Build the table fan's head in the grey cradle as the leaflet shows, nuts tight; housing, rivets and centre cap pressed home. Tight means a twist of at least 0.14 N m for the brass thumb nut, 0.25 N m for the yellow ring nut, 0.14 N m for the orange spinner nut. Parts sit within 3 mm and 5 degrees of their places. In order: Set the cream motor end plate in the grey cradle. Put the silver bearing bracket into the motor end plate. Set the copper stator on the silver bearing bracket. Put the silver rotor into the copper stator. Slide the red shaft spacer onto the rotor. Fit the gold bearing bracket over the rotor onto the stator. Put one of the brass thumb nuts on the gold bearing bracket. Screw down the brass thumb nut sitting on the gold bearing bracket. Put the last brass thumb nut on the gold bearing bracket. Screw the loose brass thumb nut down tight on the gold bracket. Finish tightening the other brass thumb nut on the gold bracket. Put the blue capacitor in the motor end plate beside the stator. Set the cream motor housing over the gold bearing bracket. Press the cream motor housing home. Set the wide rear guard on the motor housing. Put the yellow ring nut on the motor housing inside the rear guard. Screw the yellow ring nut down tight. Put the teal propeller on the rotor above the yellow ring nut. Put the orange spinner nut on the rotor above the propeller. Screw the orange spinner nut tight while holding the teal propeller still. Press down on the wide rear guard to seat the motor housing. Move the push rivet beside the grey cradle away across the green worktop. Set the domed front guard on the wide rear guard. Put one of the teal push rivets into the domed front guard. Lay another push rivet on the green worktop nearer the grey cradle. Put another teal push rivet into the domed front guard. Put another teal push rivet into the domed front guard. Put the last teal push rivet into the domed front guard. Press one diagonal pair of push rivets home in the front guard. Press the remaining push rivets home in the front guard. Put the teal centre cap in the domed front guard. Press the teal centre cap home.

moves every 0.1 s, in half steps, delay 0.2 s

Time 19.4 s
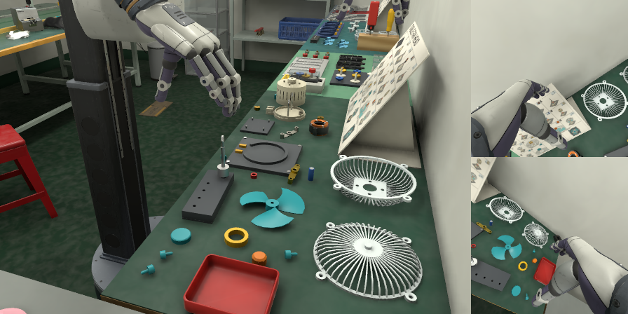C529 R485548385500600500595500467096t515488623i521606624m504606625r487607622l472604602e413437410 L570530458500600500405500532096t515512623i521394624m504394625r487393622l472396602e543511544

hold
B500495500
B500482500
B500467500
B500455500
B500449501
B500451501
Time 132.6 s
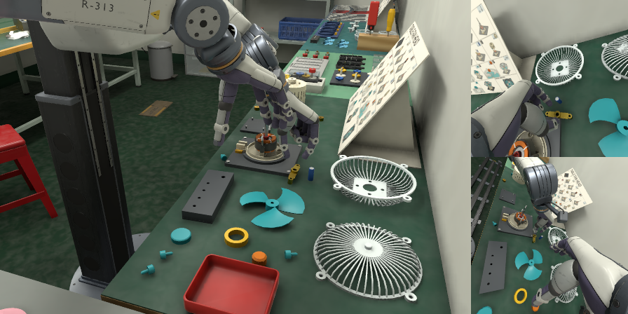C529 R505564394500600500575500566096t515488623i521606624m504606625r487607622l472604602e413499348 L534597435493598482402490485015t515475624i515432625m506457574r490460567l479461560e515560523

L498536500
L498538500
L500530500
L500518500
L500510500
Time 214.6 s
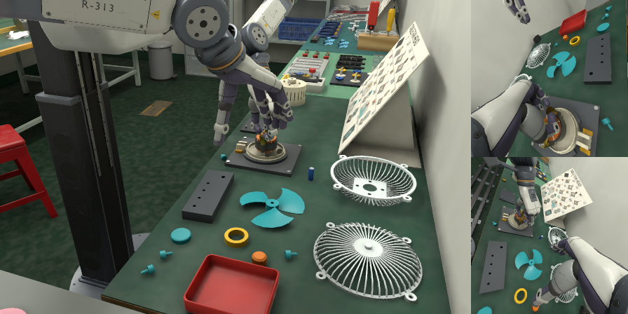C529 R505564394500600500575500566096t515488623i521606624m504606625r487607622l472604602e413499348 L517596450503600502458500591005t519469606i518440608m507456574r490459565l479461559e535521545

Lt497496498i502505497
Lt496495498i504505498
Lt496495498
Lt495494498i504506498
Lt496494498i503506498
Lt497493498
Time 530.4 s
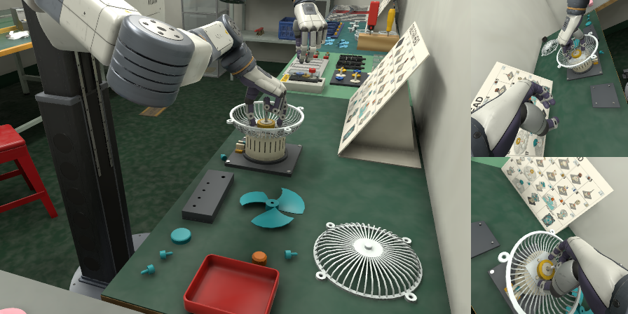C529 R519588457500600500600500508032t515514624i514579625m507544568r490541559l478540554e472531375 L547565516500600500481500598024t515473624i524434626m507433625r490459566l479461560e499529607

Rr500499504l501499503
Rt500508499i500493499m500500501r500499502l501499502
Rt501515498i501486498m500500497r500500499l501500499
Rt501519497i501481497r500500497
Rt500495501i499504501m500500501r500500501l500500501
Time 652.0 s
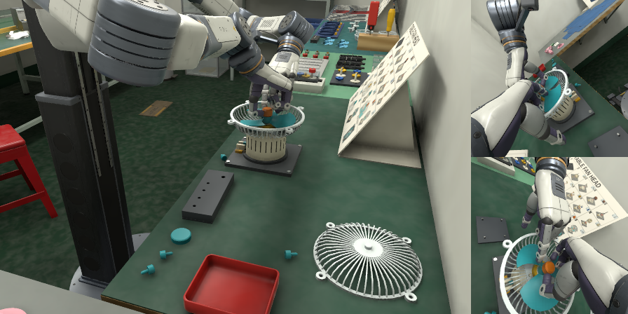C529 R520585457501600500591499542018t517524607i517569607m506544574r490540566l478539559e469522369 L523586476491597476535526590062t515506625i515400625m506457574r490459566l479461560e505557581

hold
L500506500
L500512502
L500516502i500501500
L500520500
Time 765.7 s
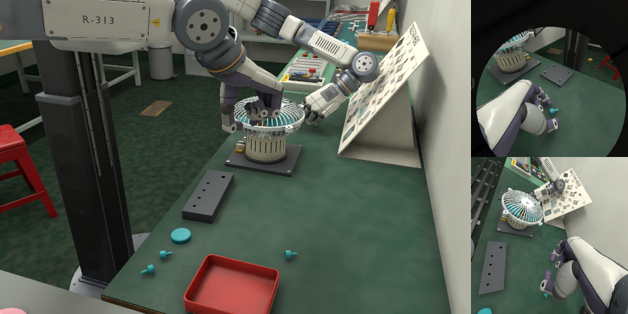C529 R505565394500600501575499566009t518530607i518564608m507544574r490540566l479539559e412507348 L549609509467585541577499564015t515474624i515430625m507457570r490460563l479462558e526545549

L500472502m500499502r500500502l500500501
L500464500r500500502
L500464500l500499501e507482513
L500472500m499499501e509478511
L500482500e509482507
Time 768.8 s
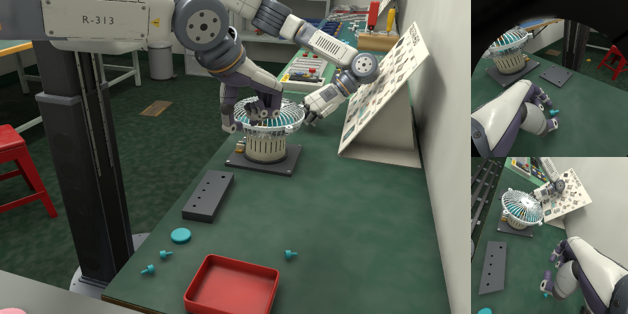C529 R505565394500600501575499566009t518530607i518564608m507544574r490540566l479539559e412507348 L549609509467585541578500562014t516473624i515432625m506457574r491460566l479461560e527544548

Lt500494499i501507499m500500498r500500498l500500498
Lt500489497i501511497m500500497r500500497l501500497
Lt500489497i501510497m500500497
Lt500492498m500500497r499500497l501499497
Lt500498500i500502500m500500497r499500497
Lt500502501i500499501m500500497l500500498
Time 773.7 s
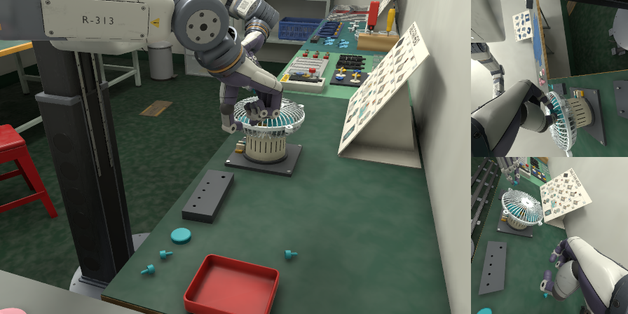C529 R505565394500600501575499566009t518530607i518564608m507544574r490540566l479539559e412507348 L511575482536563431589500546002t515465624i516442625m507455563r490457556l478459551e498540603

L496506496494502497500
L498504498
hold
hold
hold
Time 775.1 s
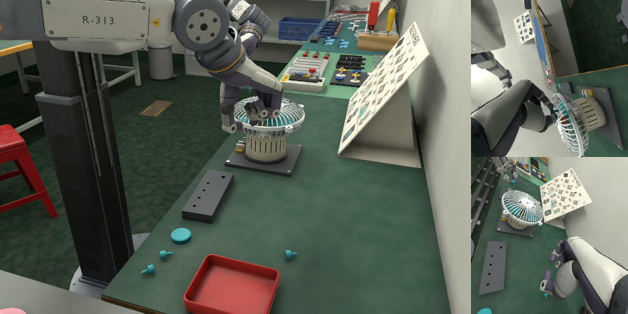C529 R505565394500600501575499566009t518530607i518564608m507544574r490540566l479539559e412507348 L508572480538554425589500545001t515465624i516441625m507456567r490458559l479460553e495541604

L548484519517472512500t500505500i499495500
L547492524519470514500t500510500i499491500m500500502r500501503l500500502e511474505
L543494526519468514500t500508500m500499504r500501504e509474507
L537496527518468516500e507478505
L531496525516468517500m500499503r499499503l500500502
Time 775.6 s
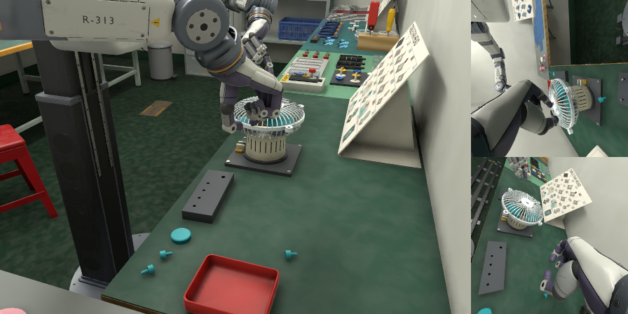C529 R505565394500600501575499566009t518530607i518564608m507544574r490540566l479539559e412507348 L519567485547568443577500563012t515473624i515434625m507456568r490459560l479460554e498535605

L527496527516470517500r500500502
L523494528516470519500m499500502r500500502l500500502
L521494528514468521500r500500502l500500502
L517494528514468521500m500500502r500500502
L515496531512470521500
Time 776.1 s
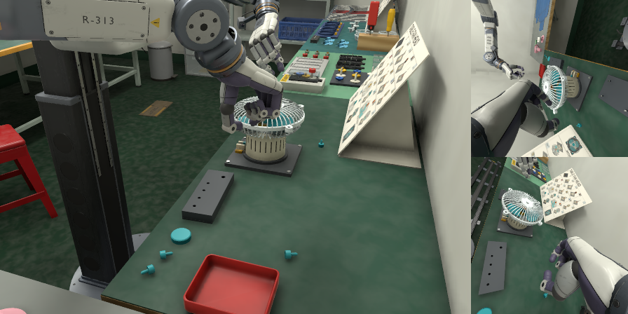C529 R505565394500600501575499566009t518530607i518564608m507544574r490540566l479539559e412507348 L527567493547582467557500582018t515476624i515430625m506455572r490459564l478460557e499530606

L517496530512470521500m500501501r500501501l500501501
L523496530510470521500m500501501
L529494527508468521500
L533496527506468523500m500500501l501500501
L535496527506470523500
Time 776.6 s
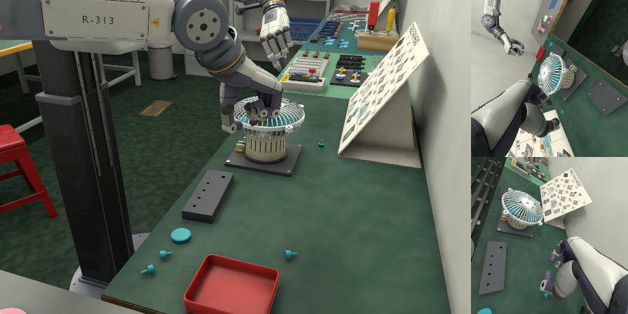C529 R505565394500600501575499566009t518530607i518564608m507544574r490540566l479539559e412507348 L531566501537592487533500595017t515476624i515430625m506456574r490460566l478461559e499527607

L535496529506470523500
L535496529504470524500
L535496529502468524500
L537496530500468522500
L535498531500470522500
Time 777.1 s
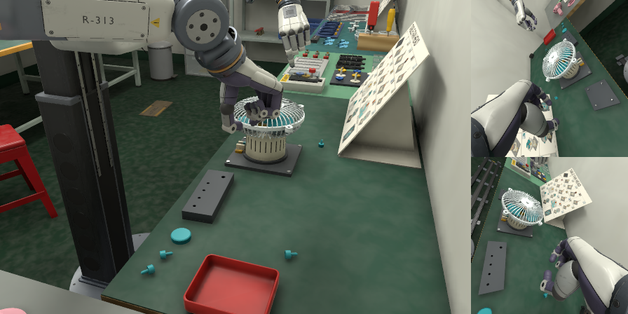C529 R505565394500600501575499566009t518530607i518564608m507544574r490540566l479539559e412507348 L539565509518598499506500600017t515476624i515430625m506456574r490460566l479461560e500525607

L533498527498474520500
L524498520498478516500
L516498515499486510500
L507500507
L504500502500498502500
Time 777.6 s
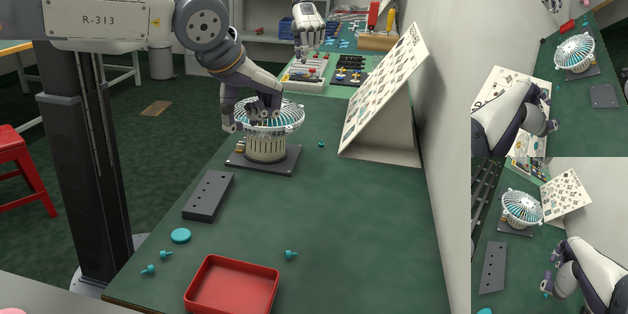C529 R505565394500600501575499566009t518530607i518564608m507544574r490540566l479539559e412507348 L546565516501600500482500598017t515476624i515430625m506456574r490460566l479461560e500524608

hold
L500500500
hold
Rt500499501i500501502
Rt500493509i498509511
Rt501478517i497525517
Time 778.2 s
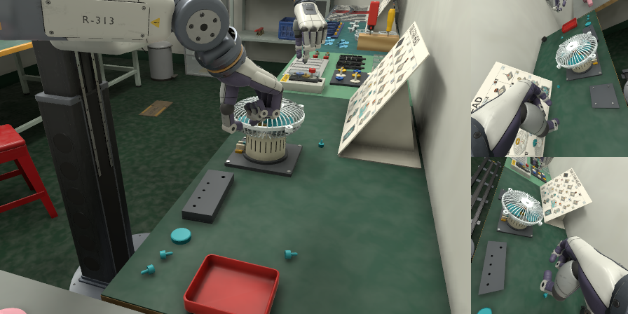C529 R505565394500600501575499566009t518530607i518564608m507544574r490540566l479539559e412507348 L547564516499600500481500598017t515476624i515430625m506456574r490460566l479461560e500524608

Rt499465515i498534513
Rt499469509i500528505
Rt498479501i501515500
Rt498490498i501507498
Ri500503499
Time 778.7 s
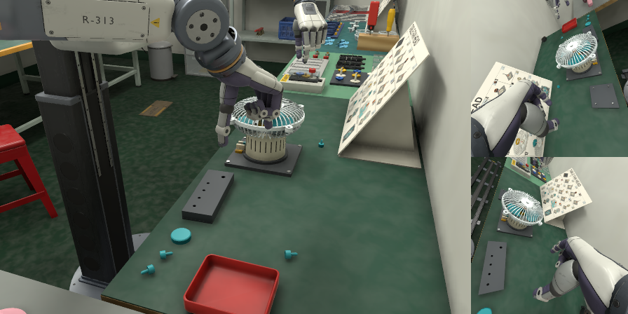C529 R505565394500600501575499566063t517494625i515601625m507544574r490540566l479539559e412507348 L547565516499600500481500598017t515476624i515430625m506456574r490460566l479461560e500524608

hold
Rt499501500i499499500
R498502498500498500500t500517502i500488501
R493506495502492502500
R487514487505484506500t500515501
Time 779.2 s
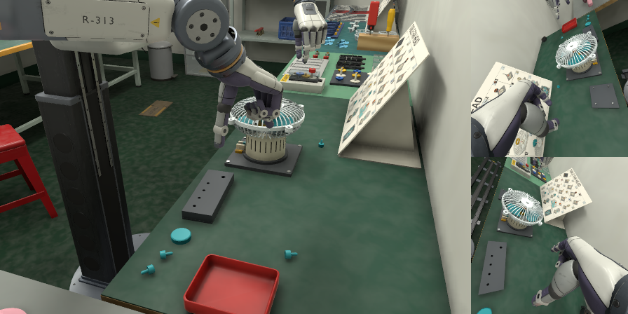C529 R505565394500600501575499566068t515489623i515601625m507544574r490540566l479539559e412507348 L547565516499600500481500598017t515476624i515430625m506456574r490460566l479461560e500524608

R480522478507476507500t500510500i500493499
R473526474509472509500t500510499i500491499
R471528473509468511500t500512500i500490500
R469530473507466511500t500511500i500488500
R471530473507464511500t500510500i500488500
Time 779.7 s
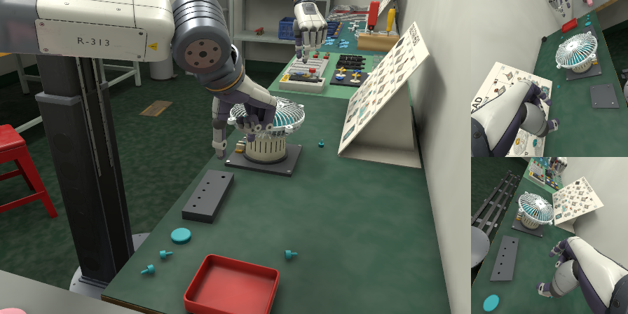C529 R500569390494600505562499578037t515511624i515584625m507544574r490540566l479539559e412508348 L547565516499600500481500598017t515476624i515430625m506456574r490460566l479461560e500524608

R471530473507466513500t500509500i500488500
R471530473507466513500t500500499i500497500
R469530473505466514500t500504499i500494499m500500498r500501498l500501498
R469530473503464514500t500499500i500498500m500500501r500501500l500500501
R471530473502466516500t500505500i500494499m500500499r500500499l500500499
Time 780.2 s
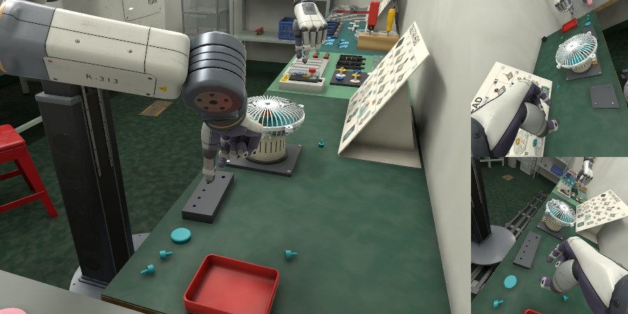C529 R492577382482598508536499593019t515523624i515570626m507544574r490540566l479539559e416511348 L547565516499600500481500598017t515476624i515430625m506456574r490460566l479461560e500524608

R471530475502466516500t500502500i499500500m500500502r500500501l500500501
R471530475501466514500t500503500i500497500m499500500e539508504
R469532473501466514500t500504499i500496499m500500498r500500498l500500498e537508504
R469532473499466514500t500501500i500498500m499500500r500499500l501500500e535508505
R469530475497464514500t500499500i500502500m500500501r500500501l500500501
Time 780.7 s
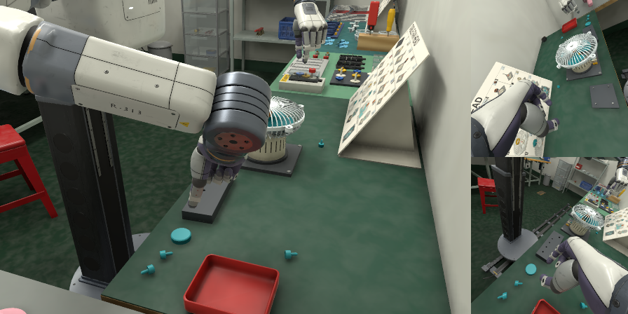C529 R484585375468595503506499600013t515526624i515566625m506543574r490541566l479539559e424514349 L547564516499600500481500598017t515476624i515430625m506456574r490460566l479461560e499524608

R471528475497464514500
R472530477497466514500l500500501
R469532475495466515500
R469532475495464515500
R470530477495466515500
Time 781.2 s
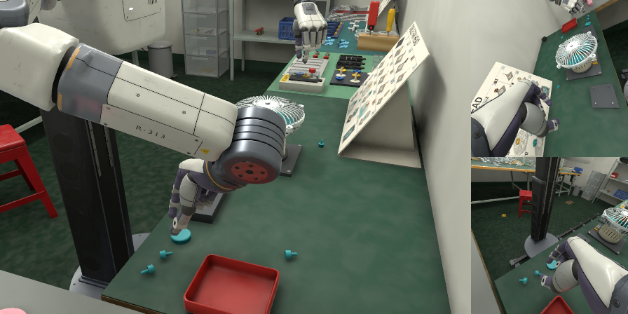C529 R475592368458590490476499597014t515526624i516567625m506543574r490540566l479539560e432517350 L547564516499600500481500598017t515476624i515430625m506456574r490460566l479461560e500524608

R472528479495468513500
R476522482495474509500
R483516488495482507500
R491508493496490504500
hold
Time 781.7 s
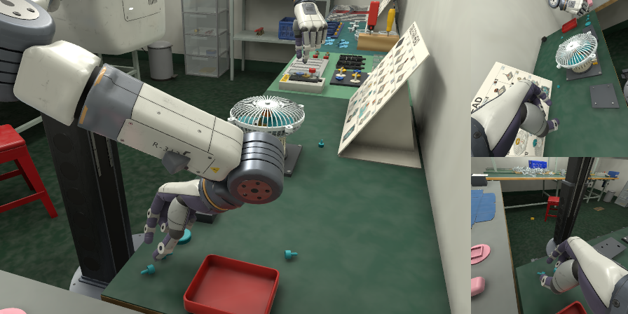C529 R468599362454585474450499587014t515526624i516567625m506544574r490540566l479539560e437520352 L547565516499600500481500598017t515476624i515430625m506456574r490460566l479461560e500524608

hold
R500502500
R498510500
R496518500500500498500
R496530502
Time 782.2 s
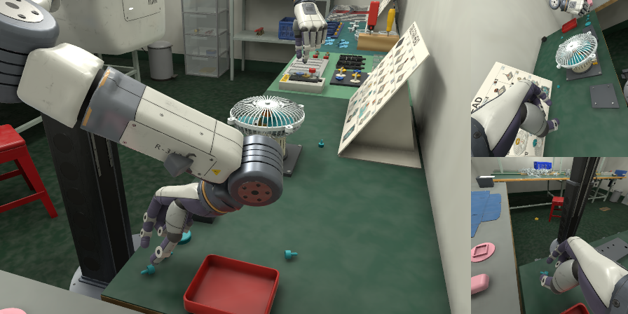C529 R467600362453584472448500585014t515526624i516567625m506544574r490540566l479539560e437521352 L547565516499600500481500598017t515476624i515430625m506456574r490460566l479461560e500524608

R496538502e511508505
R498534502
R502524500
R500514500
R500508500
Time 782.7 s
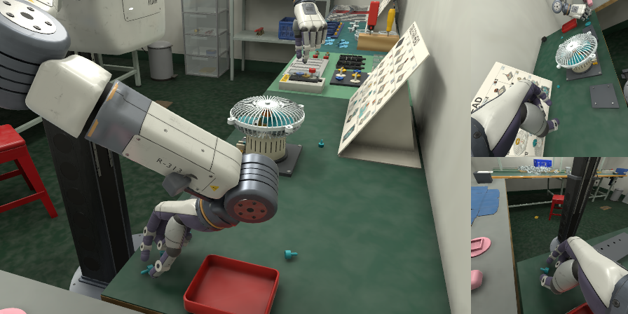C529 R467608362454584472448500585014t515526624i516567625m506544574r490540566l479539560e439523353 L547565516499600500481500598017t515476624i515430625m506456574r490460566l479461560e500524608

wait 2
Rt499504500i500497500
hold
Ri500497500
Rt499504500i500496500
Rt499504500
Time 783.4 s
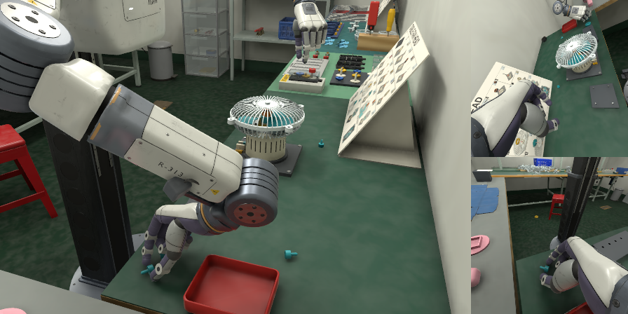C529 R467609362454584472448500585011t516528624i516564625m506543574r490540566l479539560e440524354 L547565516499600500481500598017t515476624i515430625m506456574r490460566l479461560e500524608

Ri500496500
Rt499504500i500496500
Rt499504500i500496500
Rt498505500i500496500
Rt498505500i500495500
Rt499504499i501497499
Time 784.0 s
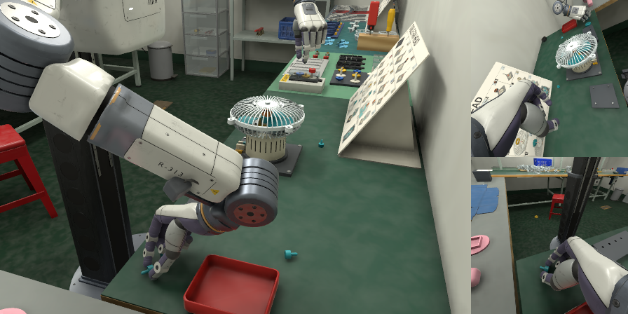C529 R467609362454584472448500585005t516532625i516559625m506543574r490540566l479539560e440524354 L547565516499600500481500598017t515476624i515430625m506456574r490460566l479461560e500524608

Rt499508497i501493497m500500498r500500498l500500498
Rt500512496i502490496m500500497r500500497l501500497
Rt500512496
Rt500512496i502490496m500500497r500500497l501501497
Rm500500497r500500497
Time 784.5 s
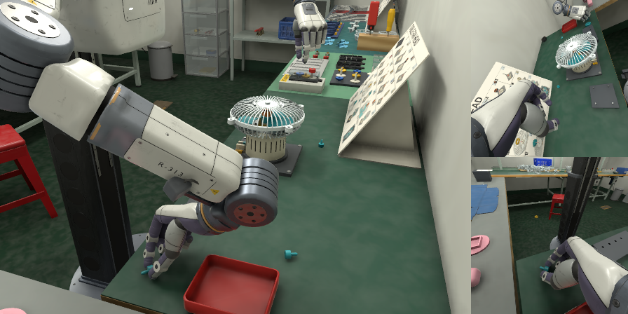C529 R467609362454584472448500585002t517533625i516557625m506544573r490540565l479539558e440524354 L547565516499600500481500598017t515476624i515430625m506456574r490460566l479461560e500524608

Rm500500497l500500498
Rt499508498i501493498m500500497r500500497l500500498
Rt499507498i500494498m500500497l500500498
Rt499508498i500493498m500500497r500501497l500501498
Rt499509497i501491497m500500497l500501498
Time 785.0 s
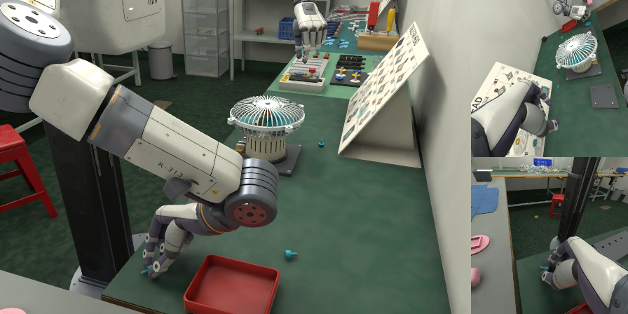C529 R467609362454584472448500585002t517534624i516557625m506544568r490540561l479540555e440524354 L547565516499600500481500598017t515476624i515430625m506456574r490460566l479461560e500524608

Rt500510497i502490497m500500497r500501498
R500500500t500511496i502489496l500501498
R500496500t500511497m500501498r499501498
R500486500t500509497i501491497
R500472502t500506499i501494499r499501499
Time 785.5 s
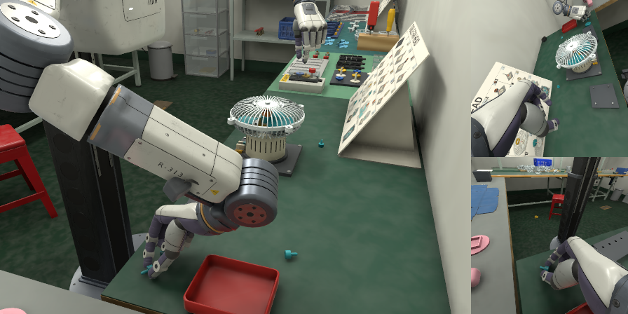C529 R467609362454584472448500585002t517534624i516557625m506544564r490541557l478541552e440524354 L547565516499600500481500598017t515476624i515430625m506456574r490460566l479461560e500524608

R503460510504500496500t500505499i500496499m500500501r500501501l500500501
R508454523507500487500m500499503r500500502l501499502
R512454539512500481500
R515462555516502474500r500499502l501499502
R518470565519504470500t500506498i501493498r500500501
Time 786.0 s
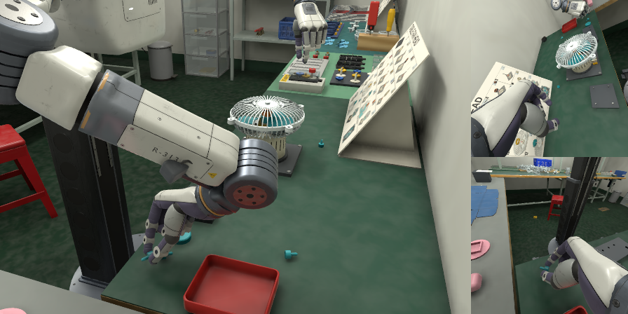C529 R468602364457587474448500585003t516534624i516558626m506545564r490542557l478541552e436521352 L547565516499600500481500598017t515476624i515430625m506456574r490460566l479461560e500524608

R521474568521502468500t500507498i501492497
R521476568521502466500t501508498i502491497m500501499r500501498l500501499
R521476568521502466500t501509497i502490496m500501498l500501498e465484493
R521474568521504468500t501511497i502490497
R521474568521502468500i501489496m500500498r500501498
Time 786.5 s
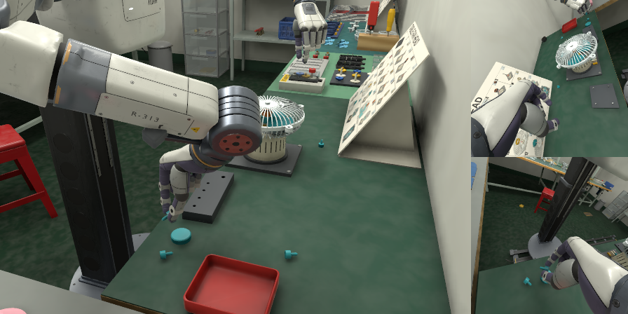C529 R473594381481598489449500586002t516534624i516557625m506544566r490542559l479541553e427517350 L547565516499600500481500598017t515476624i515430625m506456574r490460566l479461560e500524608

R521476568521502466500l500500499
R519478568519502466500
R519478568519504466500
R521478568521502466500
R521478568521502466500
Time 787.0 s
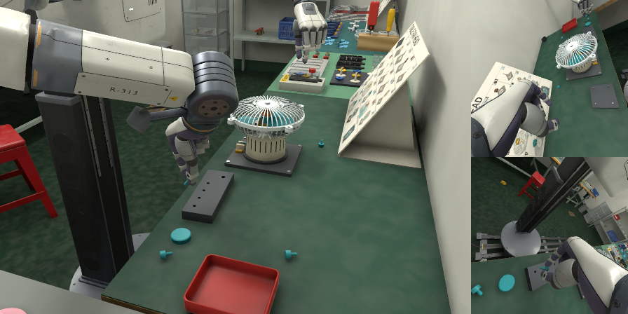C529 R480588399510599506451500587002t516534624i516557625m507545563r490543556l478542551e419515349 L547564516499600500481500598017t515476624i515430625m506456574r490460566l479461560e500524608

R521478568519502466500
R519478568519502466500
R519478568519502466500e492500501
R521480568519502466500e498500500
R521480570519502464500
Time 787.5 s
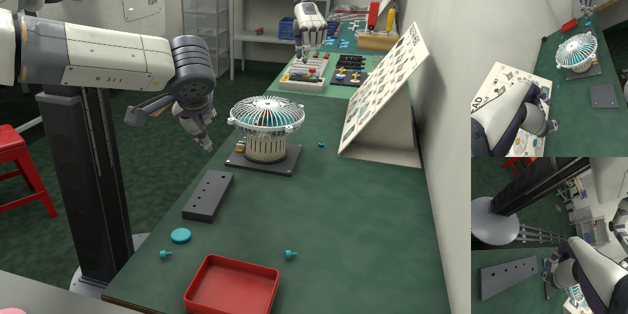C529 R486581417539590521452500588002t516534624i516557625m507545563r490543556l478541551e414516349 L547565516499600500481500598017t515476624i515430625m506456574r490460566l479461560e500524608

R521482570519502464500
R521482570519502466500
R521488568519502468500
R520496562517502468500
R515504551514502475500
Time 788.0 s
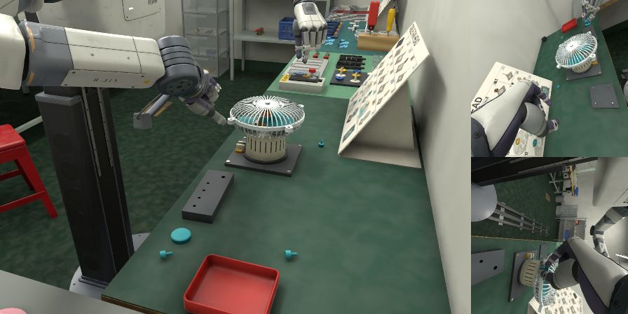C529 R492576436564570533454500589002t516534624i516557625m507545563r490543556l478541551e415518349 L547565516499600500481500598017t515476624i515430625m506456574r490460566l479461560e500524608

R509508531508500483500
R504506516503500492500t502510497i502491497
Rt502506498i501495498
R500502502t501505499i500496499m500500501r500499501l501500501
Rm500500502r500499502l501499502
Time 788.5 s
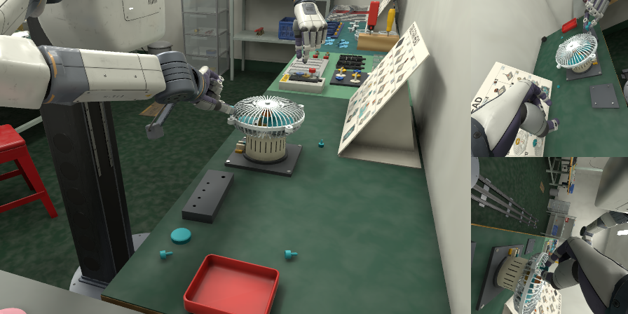C529 R496575446576553538455500589002t516534624i516557625m507545563r490543556l478541551e419525350 L547565516499600500481500598017t515476624i515430625m506456574r490460566l479461560e500524608

Rm500499503r500499503
Rt500504499i501494498l500499502
R500502500498500500500
R500504500496500500500
R502506500496500498500
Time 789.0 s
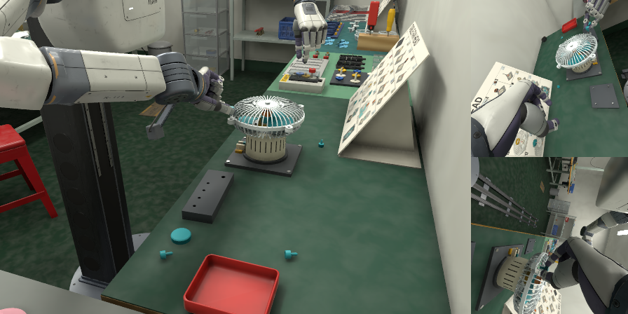C529 R496576447576553538455500590002t517534625i516558626m507544566r490542559l479540553e419525350 L547565516499600500481500598017t515476624i515430625m506456574r490460566l479461560e500524608

R500508500
R500510498
R500510498
R500510500
R500510500
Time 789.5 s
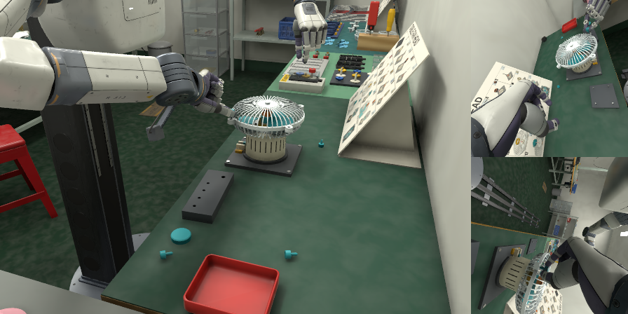C529 R496577446576553537455502590002t517533625i516558625m507544566r490542559l478540554e420525350 L547565516499600500481500598017t515476624i515430625m506456574r490460566l479461560e500524608

R500510500
R500508500
hold
Rm500500501
hold
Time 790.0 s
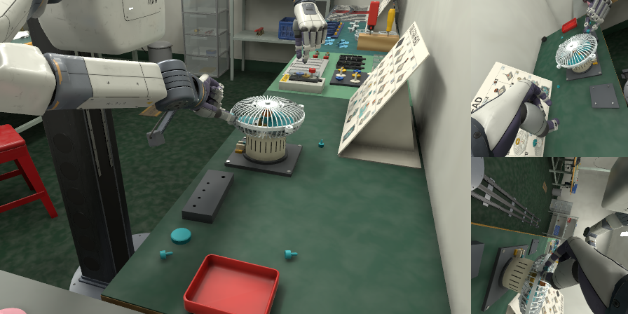C529 R496580446576553537455502590002t517533625i516558625m507544566r490542559l478540554e420526351 L547565516499600500481500598017t515476624i515430625m506456574r490460566l479461560e500524608

hold
Rt499503499i500498499
Rt499500500i500500501m500500499
Rt500498500i500502500
Rt501496500i500504500
Rt500495500
Rt500497500i499504500m500500501
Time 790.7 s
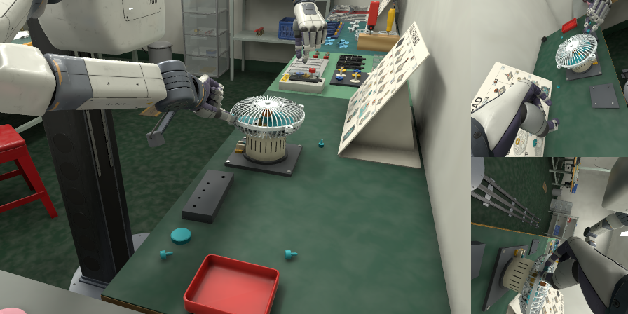C529 R496580446576553537456502590004t517533625i516559626m507544566r490542559l478540554e420526351 L547564516499600500481500598017t515476624i515430625m506456574r490460566l479461560e500524608

Rt499499500m500500502r500500502l501499502
Ri499502500l501498503
Rt499501500m500500502
R500494500t499501500m500500502r500500502l500499502e506488497
R498484498l500500502e502482496
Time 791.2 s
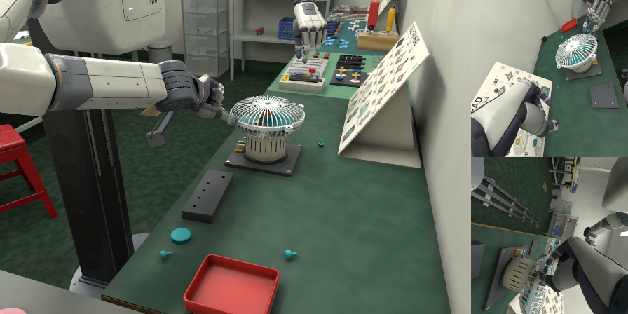C529 R496580446576553537456502590010t516529625i515564626m507544568r490542561l479539556e420526351 L547565516499600500481500598017t515476624i515430625m506456574r490460566l479461560e500524608

R496470496t499500500m500500502r500500502e493478495
R492462497m499500502r500500502e488482497
R494464499l500500501
R496476498m500500502r500500502
R498490498m500500502r500499501l500501501
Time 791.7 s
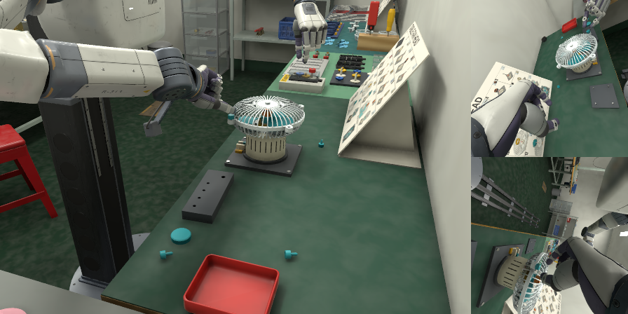C529 R495574446576553537456502590010t515529625i515564626m506543570r490542564l479538558e419522350 L547565516499600500481500598017t515476624i515430625m506456574r490460566l479461560e500524608

Rm500500502r500499501
Rm500500502r500499501
Rm500500502
hold
Re496512504
R500498500e486524505
Re485532510
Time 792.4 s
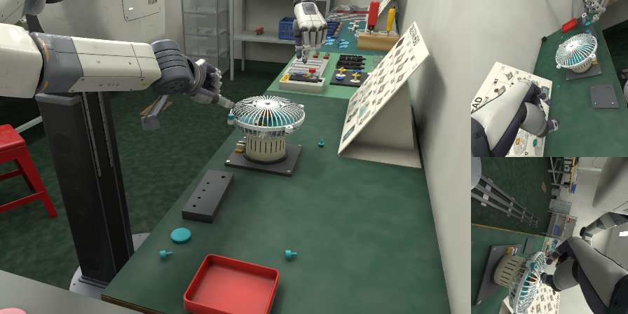C529 R495572446576553537456502590010t515529625i515564626m506543574r490541566l478539559e418521349 L547564516499600500481500598017t515476624i515430625m506456574r490460566l479461560e500524608

R500500500e485530508
Re485532510
Re483534510
Re483538514
Re483538514
